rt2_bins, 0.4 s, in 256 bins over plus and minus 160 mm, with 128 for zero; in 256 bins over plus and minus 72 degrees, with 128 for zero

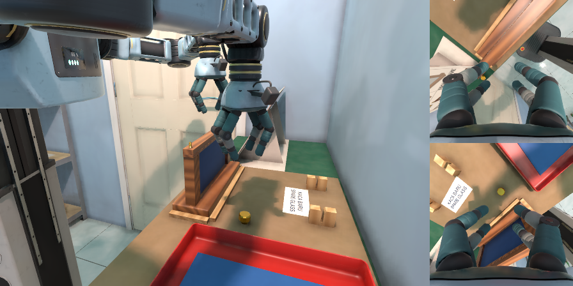R 463 -112 181, 0 0 -100, -93 -37 0, 40, tips 18 -28 131, 19 28 131, -19 28 131, -19 -28 131. L 408 117 234, 2 -2 -100, -94 -35 -1, 41, tips 19 29 131, 19 -28 131, -19 -28 131, -19 28 131. Base. Camera 387 -546 328, 4 95 -29, 100 -5 -1

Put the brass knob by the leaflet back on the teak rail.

0 124 125 107 127 128 166 162 128 128 128 128 128 128 128 128 128 128 128 128 132 178 129 128 129 197 162 128 128 128 128 128 128 128 128 128 128 128 128 128 128 128
